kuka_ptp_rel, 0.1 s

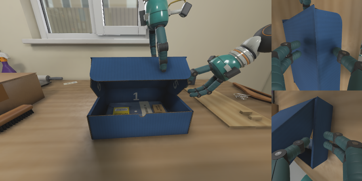R joints 51 56 -20 90 -84 70 -72, 560 -198 867, 21 69 -69, 18 -72 -67, 28, tips 0 -23 146, 12 22 147, -12 22 147. L joints 103 26 -57 79 -98 94 -110, 519 -73 965, 6 -18 -98, -100 4 -6, 66, tips 0 43 146, 12 -41 147, -12 -40 146. Torso joints 433. Base. Head 0 22. Camera 196 0 1006, 93 0 -38, 0 -100 0

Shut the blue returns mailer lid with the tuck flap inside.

R: PTP_REL {A1 0.04, A2 0.02, A3 0.02, A4 -0.03, A5 0.03, A6 0.05, A7 0.01}
L: GRIP(63.9)
L: SET_thumb({thumb_x 0.0, thumb_y -1.2, thumb_z 0.3})
